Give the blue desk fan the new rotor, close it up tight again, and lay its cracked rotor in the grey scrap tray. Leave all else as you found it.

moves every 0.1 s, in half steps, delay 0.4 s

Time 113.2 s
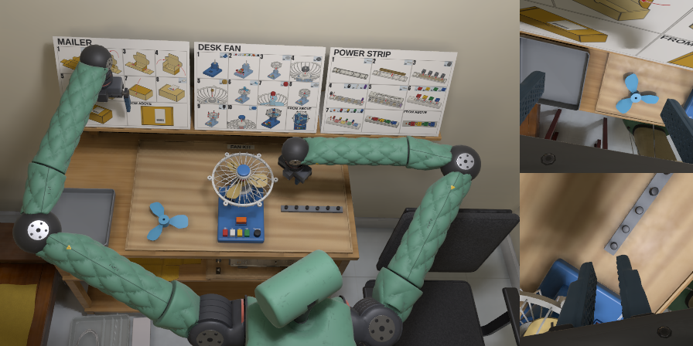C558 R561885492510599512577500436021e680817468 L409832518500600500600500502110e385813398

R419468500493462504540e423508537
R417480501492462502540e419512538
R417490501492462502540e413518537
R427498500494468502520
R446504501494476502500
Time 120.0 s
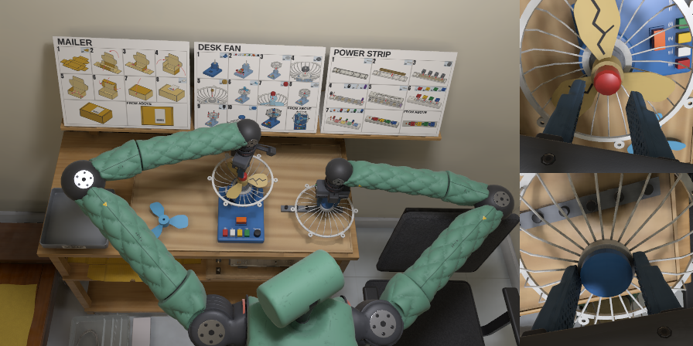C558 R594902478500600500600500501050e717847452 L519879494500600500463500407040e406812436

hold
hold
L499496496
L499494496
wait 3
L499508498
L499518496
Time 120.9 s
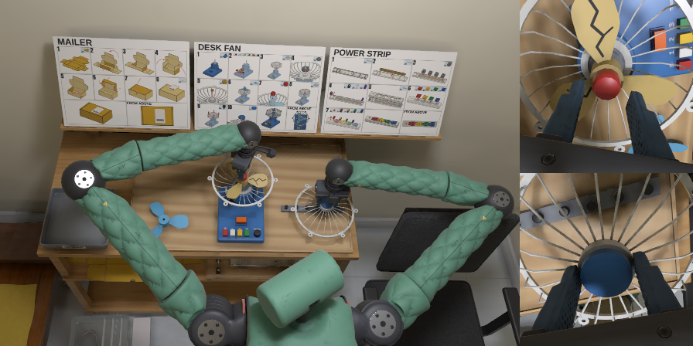C558 R594902478500600500600500501050e717847452 L519880493500600500463500407040e406813437

R498498499 L499524496
L499526498
L498524499
L498518499e503508510
L499506496
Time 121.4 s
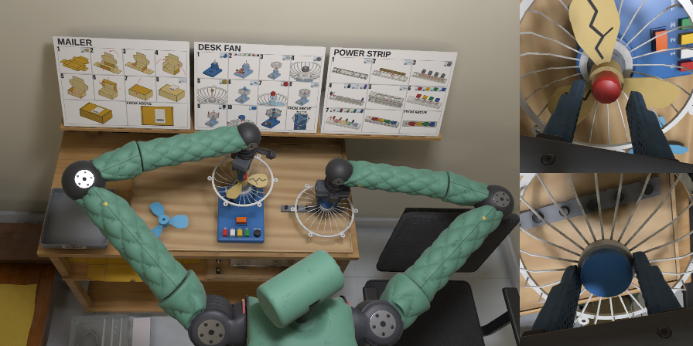C558 R594902478500600500600500501050e717847452 L518882493499600500463500407040e406814437

L501500496
hold
L499498498500500500460
R499496498
hold
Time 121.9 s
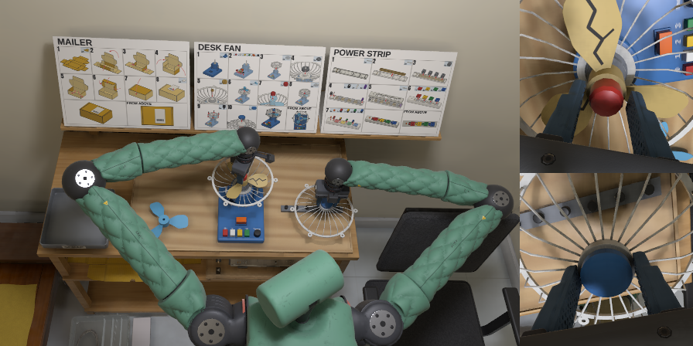C558 R594902478500600500600500501050e717847453 L518887493500600500463500407040e406815438

hold
hold
hold
L499496498500456500500e509490504
L499496498500412500500e514474498
L499496498502392499500
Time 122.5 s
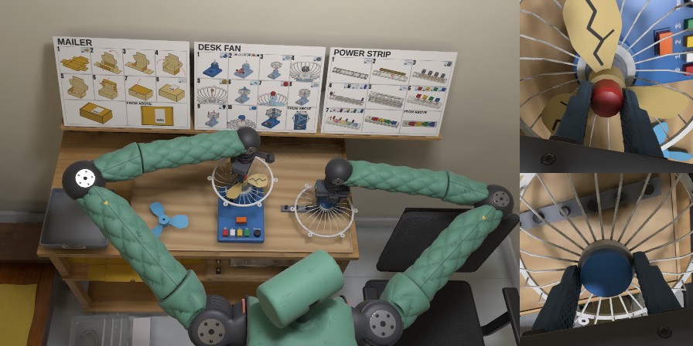C558 R594902478500600500600500501050e717847453 L518887493500600500463500407028e406815438

L499496498502390499500e519466493
L499496498502392499500e522462490
L499496498502394499500e524462491
L499496498502394499500e524462491
L499496498502392499500e528458490
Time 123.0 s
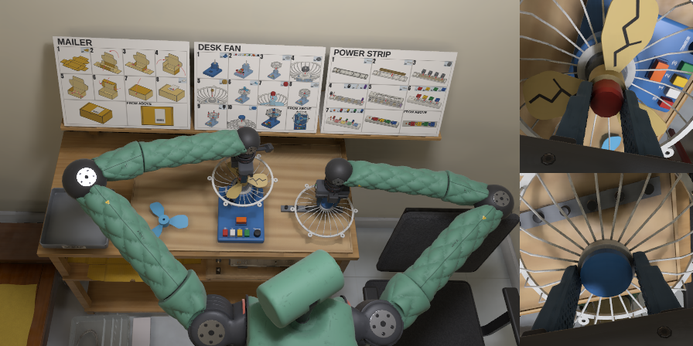C558 R594902478500600500600500501050e717847453 L518887493500600500513500401028e407811437

L499496498500392500500
L499496498500394500500e533458491
L499496498500394500500
L499496498501394502500e542452488
L499496498501394502500e548448484
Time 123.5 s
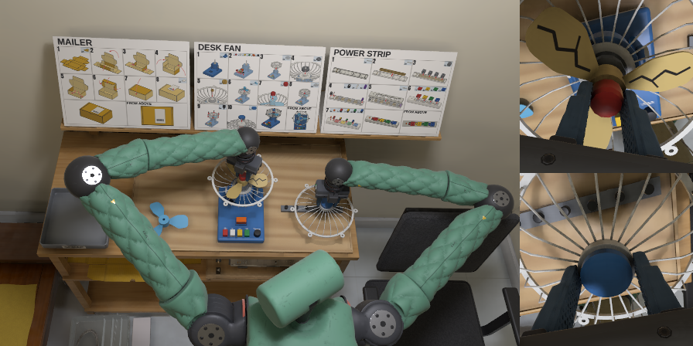C558 R594902478500600500600500501050e717847453 L518887493500600500594500467028e413799432

L499496498500394500500e549446484
L499496498500394500500
L499498498501392502500e560444485
L499498498501392502500
L499496498500402500500e568448483
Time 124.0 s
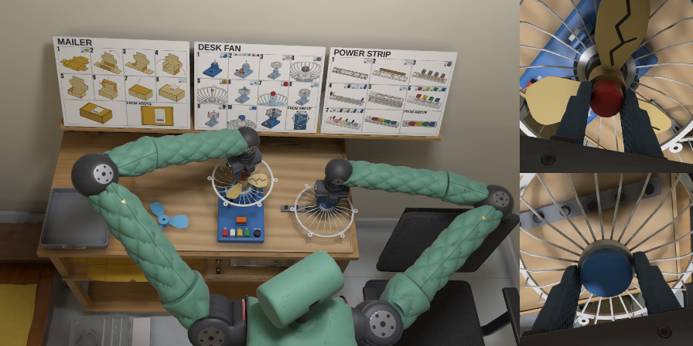C558 R594902478500600500600500501050e717847453 L518887493500600500585500552028e421786426

L499496498500438500500
L499496498501476502500
hold
hold
L499496498500502500510
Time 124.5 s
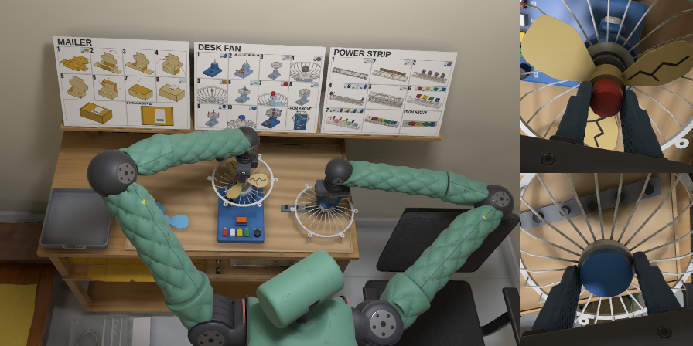C558 R594902478500600500600500501050e717847453 L518887493500600500499500600028e436771418

hold
hold
hold
L499498496500508500500
L499498496500544500500
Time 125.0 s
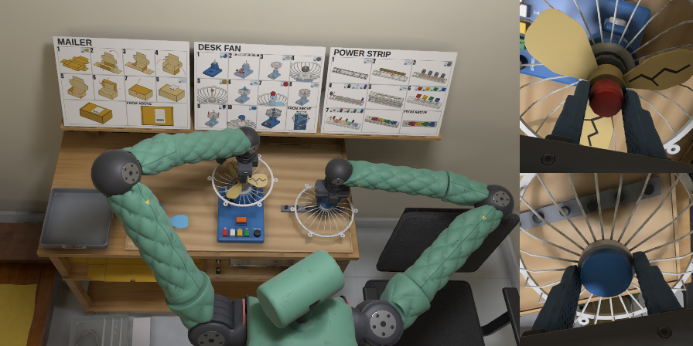C558 R594902478500600500600500501050e717847453 L518887493500600500494500600038e438769417

L498500499500584500500e449556540
L496500499500604500500
L498498499500608500500e446566543
L499498498500608500500e455560540
L499498496500608500500
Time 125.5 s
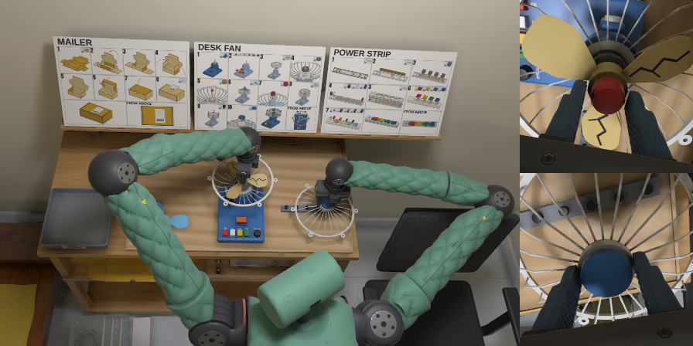C558 R594902478500600500600500501050e717847453 L519887493500600500517500599038e435771419

L499498496500606500500e463560538
L499498498500610500500
L499498498500608500500e474554534
L499498498498608501500
L499496498500608500500e482548530
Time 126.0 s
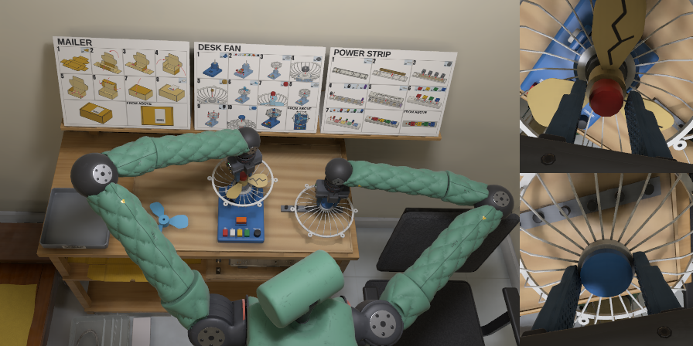C558 R594902478500600500600500501050e717847453 L518887493500600500592500539038e420787426

L499498498500610500500
L499498498500608500500e487546529
L499498498500608500500
L499498498500608500500e491542526
L499498496500608500500
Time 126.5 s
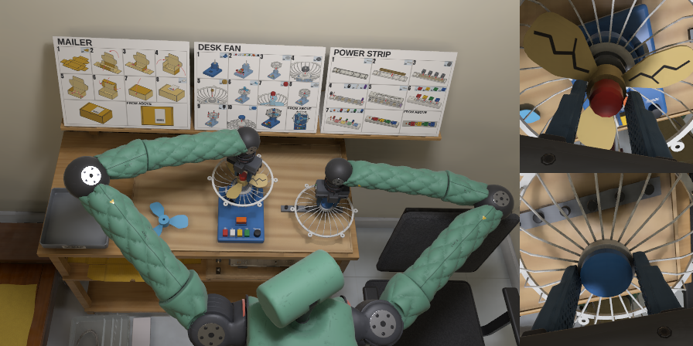C558 R594902478500600500600500501050e717847453 L518887493500600500582500443038e412801432

L501498496500610500500e492538523
L501498498500608500500
L499496498500608500500e496536522
L499498498500610500500
L499498498500610500500e497536520
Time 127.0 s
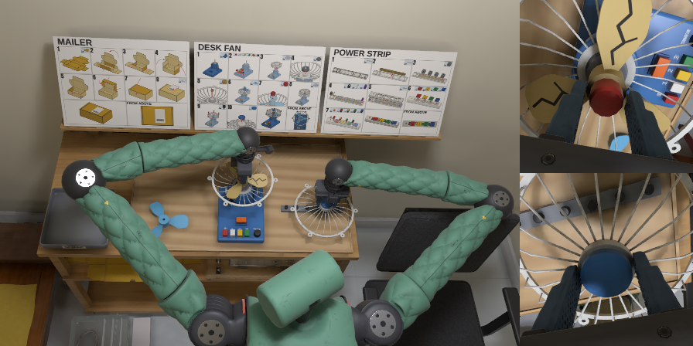C558 R594902478500600500600500501050e717847453 L518887493500600500505500400038e407812437

L499498498500608500500
L499496498500608500500e499532519
L501498498500608500500
L501498498500610500500e499532519
L499500498500608500500
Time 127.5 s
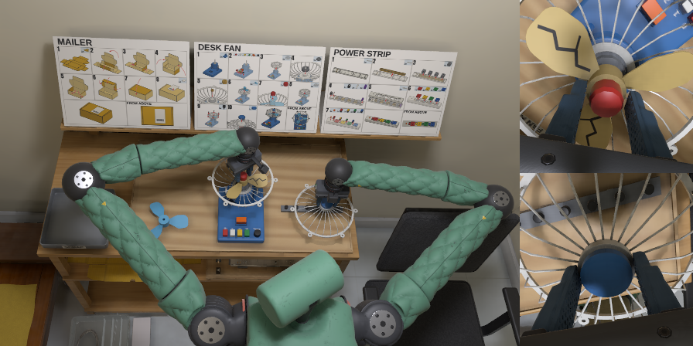C558 R594902478500600500600500501050e717847453 L518887493500600500413500451038e404821441

L499498498500610500500e498530515
L499498496500600500500
L499496498500562500500
L499498498500524500500
R499496498500500500490
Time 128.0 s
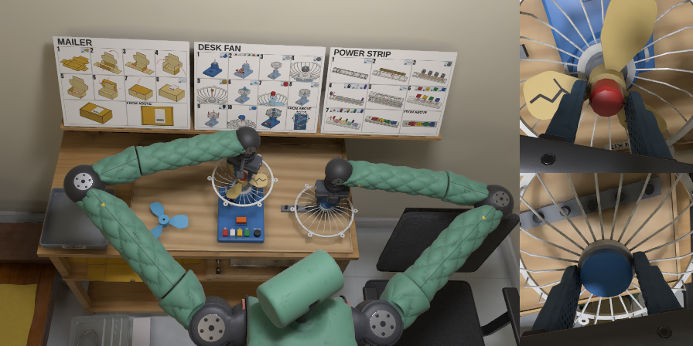C558 R594902478500600500600500501050e717847453 L518887493500600500412500548038e402830444

R501498498500500500490
R501498498500500500490
R499496498
hold
hold
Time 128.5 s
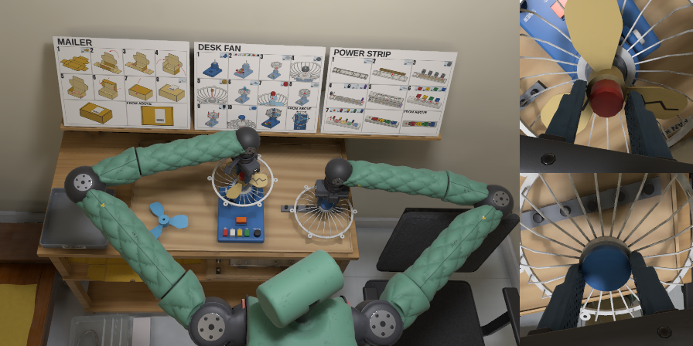C558 R594902478500600500600500501043e717847453 L518887493500600500437500578038e402833445

hold
L499496498500500500462
hold
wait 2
L499498498500476500500e505492503
L499498498502432499500
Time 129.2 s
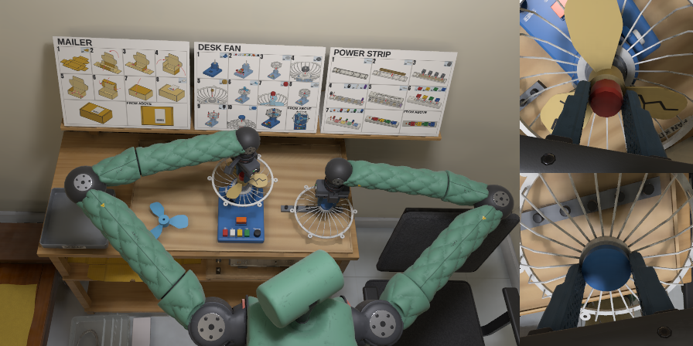C558 R594902478500600500600500501043e717847453 L518887493500600500437500578029e402833445

L499498498502402499500e510478497
R499498498 L499498498500392500500
L499498498500390500500e509474495
L499498498500394500500
L499498498500394500500e512474497
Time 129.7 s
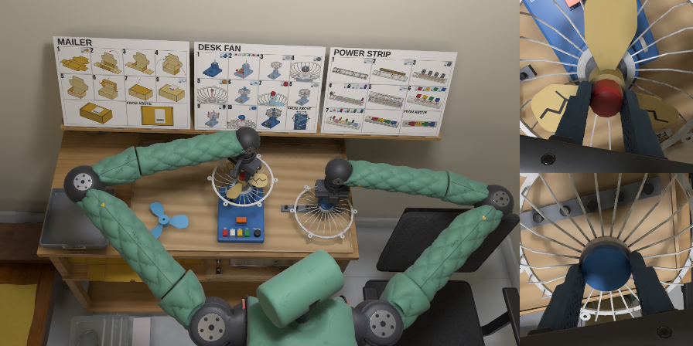C558 R594902478500600500600500501043e717847453 L518887493500600500421500561029e402831445

L499498498500392500500
L499498498500392500500e513470494
L499498498500392500500
L499498498500394500500e515468494
L499498498500390500500
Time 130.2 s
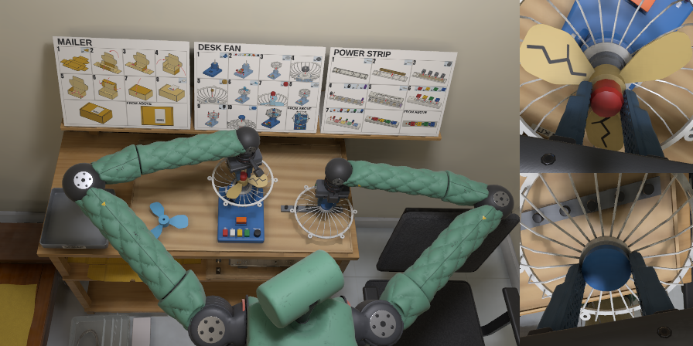C558 R594902478500600500600500501043e717847453 L518887493500600500410500457029e404824442

L499498498501390502500e517466493
L499498498501392502500e519464493
L499498498500390500500e521462492
L499498498500392500500
L499498498500392500500e523464493
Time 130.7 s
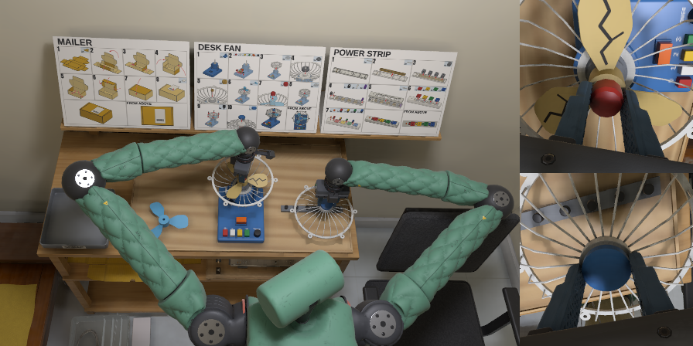C558 R594902478500600500600500501043e717847453 L518887493500600500488500401029e406815438

L499498498500392500500
L499498498500390500500e528458490
L499498498500392500500
L499498498500392500500e534454488
L499498498500392500500
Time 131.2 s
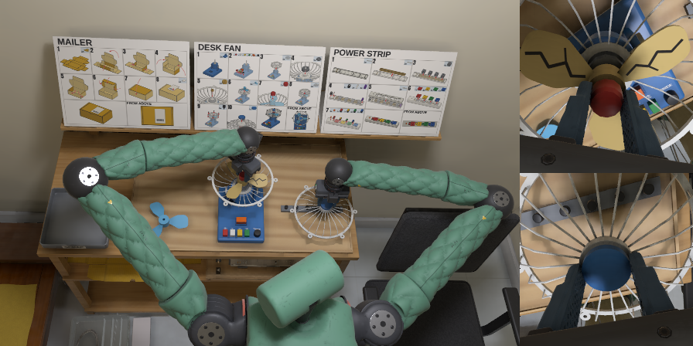C558 R594902478500600500600500501043e717847453 L518887493500600500578500437029e410804434

L499498498500392500500e542452486
L499498498500392500500
L499498498500394500500e550448486
L499498498500392500500
L499498498501392502500e562444482
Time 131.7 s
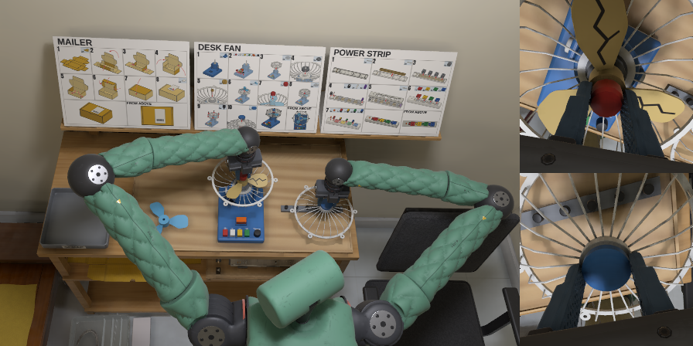C558 R594902478500600500600500501043e717847453 L518887493500600500594500533029e417792428

L499498498501394502500
L499498498501416502500e559454487
L499498498501458502500
hold
L499498498500500500500
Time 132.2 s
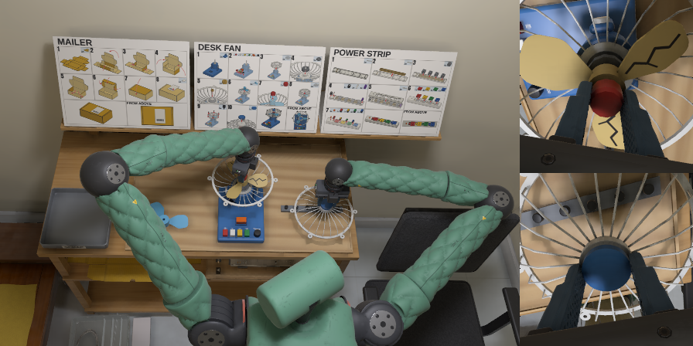C558 R594902478500600500600500501043e717847453 L518887493500600500523500597029e429777421

hold
hold
L499498498500500500510
hold
hold
hold
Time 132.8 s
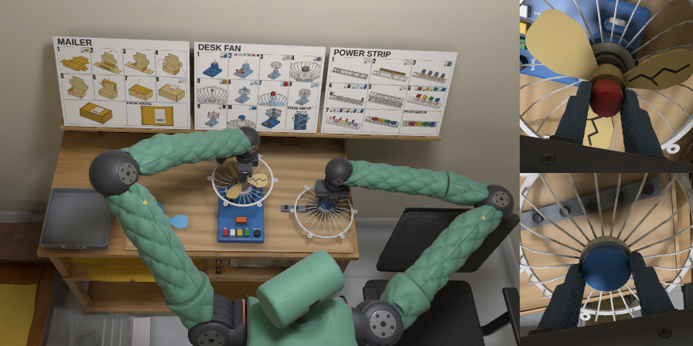C558 R594902478500600500600500501043e717847453 L518887493500600500494500600028e437770418

L499496496500526500500
L499496496500568500500e459544532
L498498499500596500500e448560542
L496500499500606500500e446566545
L498498499500610500500e450564543
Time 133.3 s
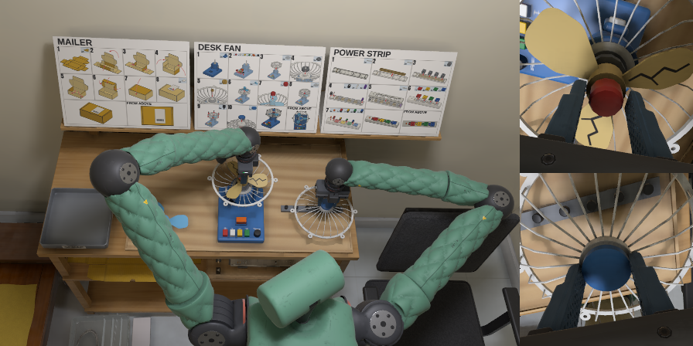C558 R594902478500600500600500501043e717847453 L519887493499600500496500600038e437770418

L499498498500610500500e457562539
L501498498500610500500
L499498496500608500500e467560537
L499498498498608501500e473554535
L499498498498610501500e476554534
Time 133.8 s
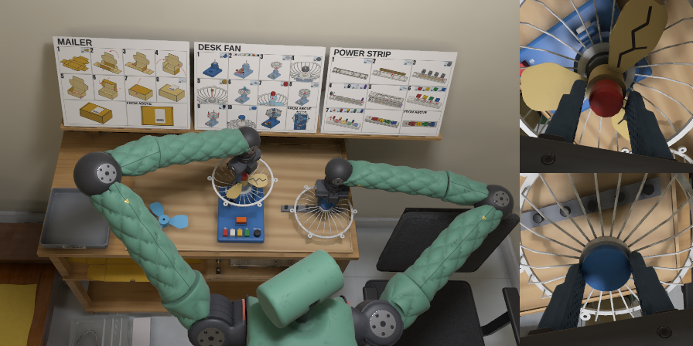C558 R594902478500600500600500501043e717847453 L518887493499600500577500564038e423783424

L499498498500610500500e478552531
L499498498500606500500
L499498496500608500500e485548529
L499498496500608500500
L501496498500610500500e491542526
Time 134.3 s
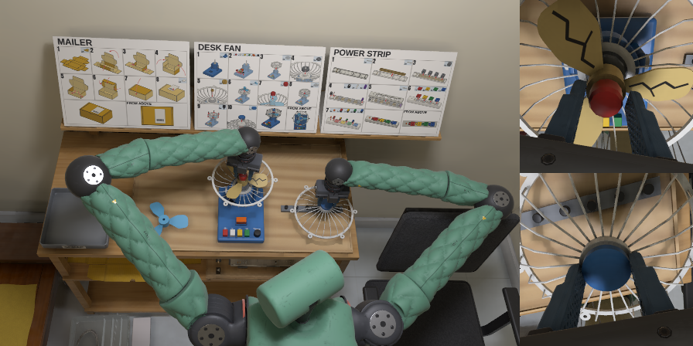C558 R594902478500600500600500501043e717847453 L518887493499600500598501478038e414798431

L499498498498606501500
L499498498500606500500e492540523
L499500498500608500500
L499498498500610500500e496536522
L499498498500608500500
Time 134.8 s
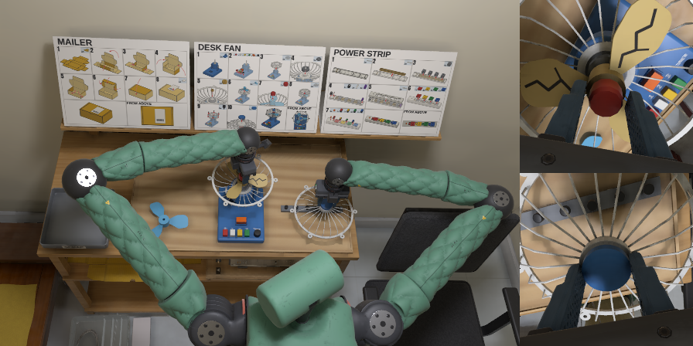C558 R594902478500600500600500501043e717847453 L518887493500600500524500403038e408810436

L499496498500606500500e495534520
L501498498500610500500
L501498498500610500500e497534520
L499500498500608500500
L499496498500608500500e499530517
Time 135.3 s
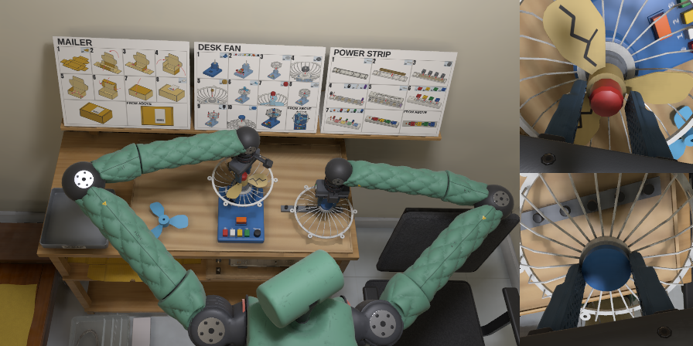C558 R594902478500600500600500501043e717847453 L518887493500600500432500427038e405819440

L499498498500608500500
L501496498500610500500e501528516
L499500496500610500500
L499498498500584500500e502524514
L499498498500542500500
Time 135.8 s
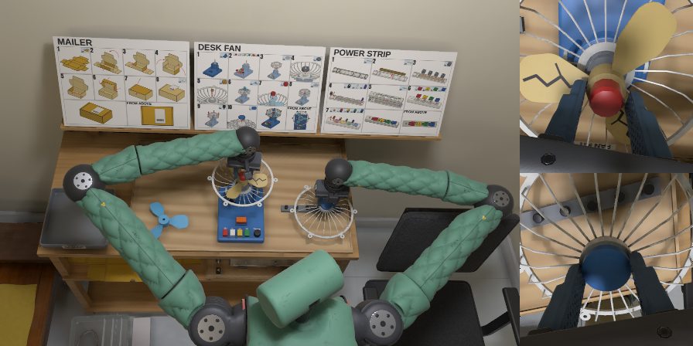C558 R594902478500600500600500501043e717847453 L518887493500600500400500509038e403828443

hold
hold
hold
L499498498500500500462
hold
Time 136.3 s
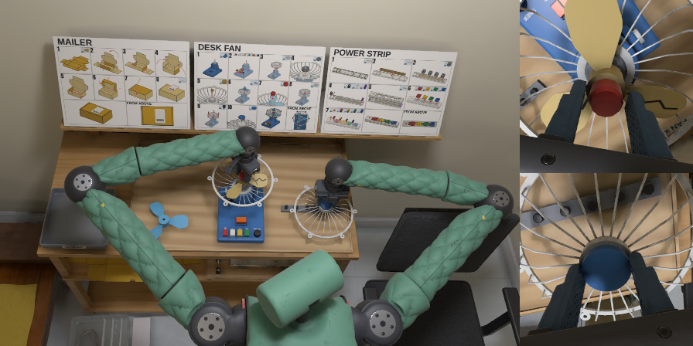C558 R594902478500600500600500501043e717847453 L518887493500600500437500577038e402833445

hold
hold
L499498498500474500500
L499498498500432500500e506488500
L499498498500402500500
L499498498500392500500e507476496
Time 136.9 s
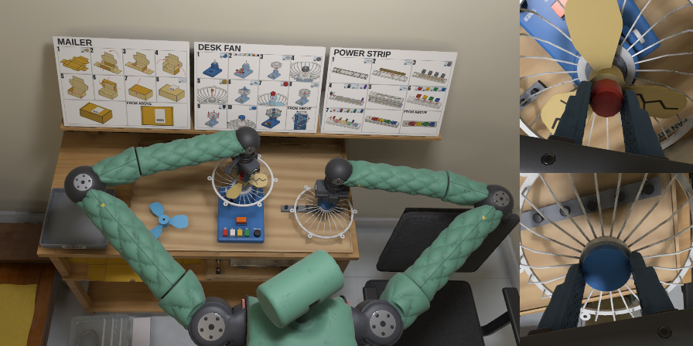C558 R594902478500600500600500501043e717847453 L518887493500600500437500578029e402833445

L499498498500392500500
L499498498500392500500e509474495
L499498498500390500500
L499498498500390500500e511472495
L499498498500390500500
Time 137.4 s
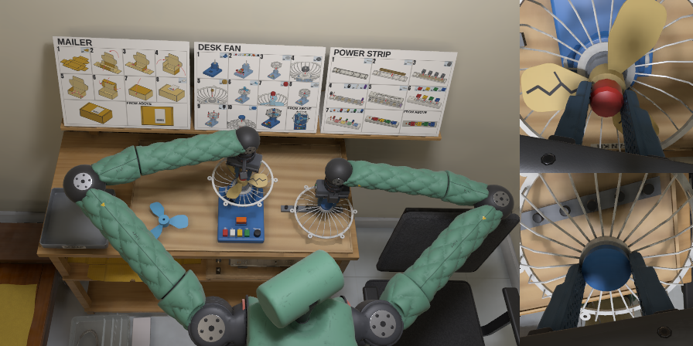C558 R594902478500600500600500501043e717847453 L518887493500600500403500526029e403829444

L499498498501390502500e515468496
L499498498500392500500
L499498498502390499500e514466492
L499498498501392502500
L499498498500390500500e519464493
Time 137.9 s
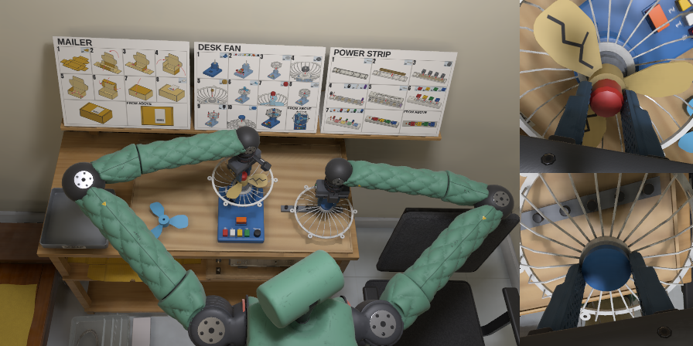C558 R594902478500600500600500501043e717847453 L518887493500600500434500425029e404821441

L499498498500392500500
L499498498501390502500e523462493
L499498498500392500500e524460491
L499498498500394500500
L499498498501392502500e527460492
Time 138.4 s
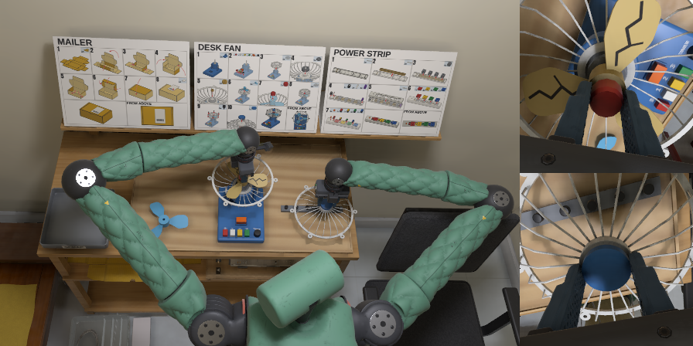C558 R594902478500600500600500501043e717847453 L518887493500600500528500404029e407812437

L499498498500390500500e530454489
L499498498500390500500
L499498498501390502500e536454488
L499498498500392500500e542450486
L499498498500394500500
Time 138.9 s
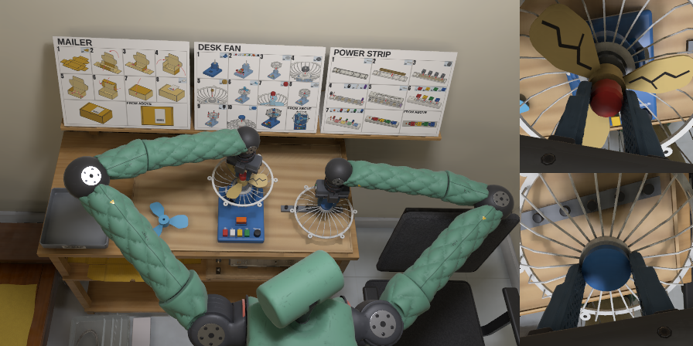C558 R594902478500600500600500501043e717847453 L518887493500600500593500463029e412801432

L499498498501392502500e548448486
L499498498500390500500e555446482
L499498498500394500500
L499498498501392502500e566444483
L499498498501416502500
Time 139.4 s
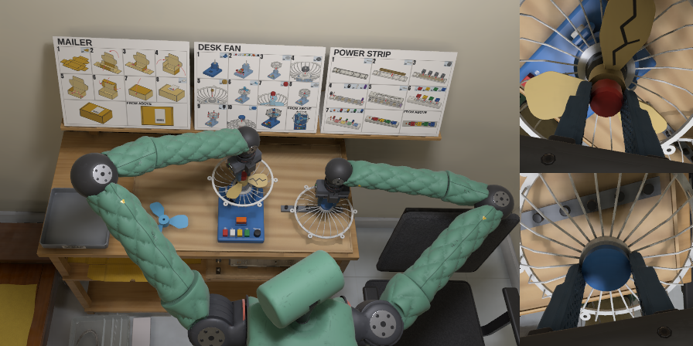C558 R594902478500600500600500501043e717847453 L518887493500600500574500567029e420787426

L499498498500460500500
L499498498500490500500
hold
hold
L499498498500500500510
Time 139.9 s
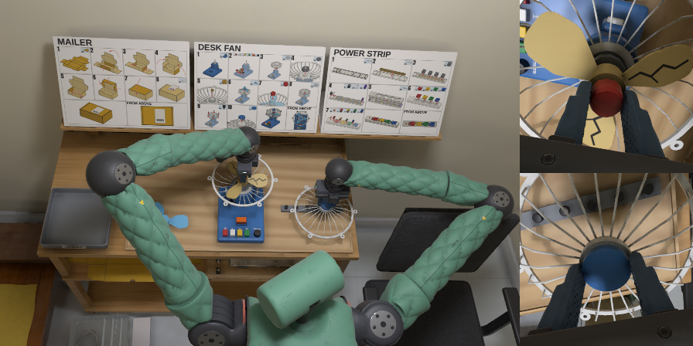C558 R594902478500600500600500501043e717847453 L518887493500600500499500600029e434772419

L499498498500500500509
hold
hold
L499496496500526500500e491516519
L499496496500568500500
L497498497500596500500e448560542
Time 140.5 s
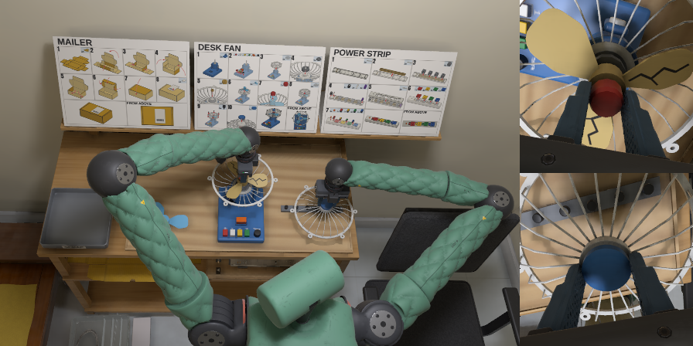C558 R594902478500600500600500501043e717847453 L518887493500600500494500600030e435772418

L496500499500608500500e448564544
L498500499500610500500
L499498498500608500500e459562539
L499498496500608500500
L501496496500610500500e471558535
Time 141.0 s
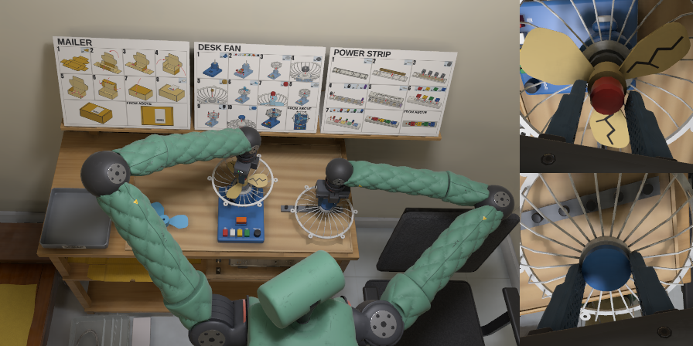C558 R594902478500600500600500501043e717847453 L519886493500600500535500594038e428778422

L499498498498608501500
L499498498498608501500e478552533
L498500499500608500500e482548530
L499498498500608500500
L501498498500608500500e485546529
